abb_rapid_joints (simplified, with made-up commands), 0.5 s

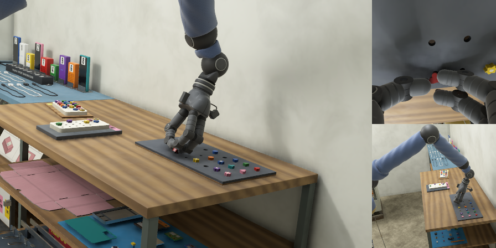R joints -23 127 -31 95 -39 56 -96, 439 -776 23, -23 40 -89, -94 -34 9, 5, tips 0 -16 159, 15 14 161, -15 10 159. Torso joints 613. Base. Camera -1001 -502 429, 95 -20 -22, -18 -98 9
MoveAbsJ [-22.6,127.1,-30.8,94.8,-39.0,56.3,-95.6], v10, fine, tool0;
g_MoveTo 5.2;
Set_thumb [0.0,-15.9,158.7];
Set_index [15.2,13.5,160.6];
Set_middle [-15.2,10.2,159.3];
Set_torso [613.5];
Set_base [0.0,0.0,0.0];

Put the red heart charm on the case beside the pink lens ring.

MoveAbsJ [-22.0,127.6,-31.2,95.0,-39.1,56.6,-95.7], v20, fine, tool0;
g_MoveTo 1.7;
Set_thumb [0.0,-14.5,157.6];
Set_index [15.2,10.3,159.3];
Set_middle [-15.2,10.9,159.4];
